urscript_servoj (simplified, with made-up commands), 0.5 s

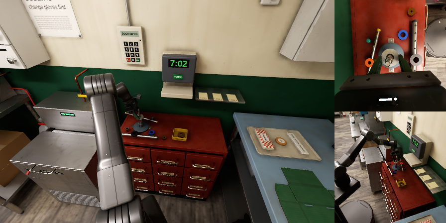R joints 12 66 50 -21 74 -60, 675 -267 113, -21 -31 -93, -83 56 0, 47. Torso joints 482. Base. Camera -93 -45 756, 68 -40 -62, -51 -86 0
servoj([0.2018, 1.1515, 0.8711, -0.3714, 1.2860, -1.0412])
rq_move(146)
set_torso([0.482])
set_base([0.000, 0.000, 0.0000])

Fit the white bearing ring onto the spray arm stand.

servoj([0.2023, 1.2267, 0.8757, -0.3812, 1.2117, -1.0106])
rq_move(169)
